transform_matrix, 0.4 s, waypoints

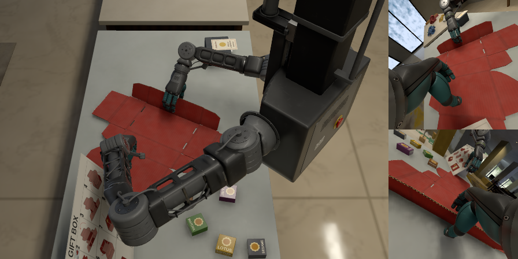R 547 -48 54, -4 17 -99, -23 96 17, 57, tips 15 9 124, 21 82 126, 4 82 125, -12 82 122. L 449 296 127, 0 0 -100, -60 80 0, 51, tips 15 -14 124, 21 -80 125, 4 -80 125, -12 -81 122. Base. Camera -321 872 1416, 41 -49 -77, -76 -65 1
right matrix: -0.972 -0.231 -0.040 0.547 -0.235 0.958 0.167 -0.048 -0.001 0.172 -0.985 0.054; gripper: 0.057; thumb: 0.015 0.009 0.124; index: 0.021 0.082 0.126; middle: 0.004 0.082 0.125; ring: -0.012 0.082 0.122
left matrix: -0.800 -0.599 0.003 0.449 -0.599 0.800 0.002 0.296 -0.004 0.000 -1.000 0.127; gripper: 0.051; thumb: 0.015 -0.014 0.124; index: 0.021 -0.080 0.125; middle: 0.004 -0.080 0.125; ring: -0.012 -0.081 0.122
base: 0.000 0.000 0.000

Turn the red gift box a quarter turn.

right matrix: -0.972 -0.231 -0.038 0.547 -0.234 0.958 0.166 -0.048 -0.002 0.171 -0.985 0.054; gripper: 0.038; thumb: 0.016 0.021 0.123; index: 0.021 0.075 0.125; middle: 0.004 0.078 0.125; ring: -0.012 0.081 0.122
left matrix: -0.801 -0.599 0.004 0.449 -0.599 0.801 0.002 0.296 -0.004 -0.001 -1.000 0.127; thumb: 0.015 -0.013 0.124
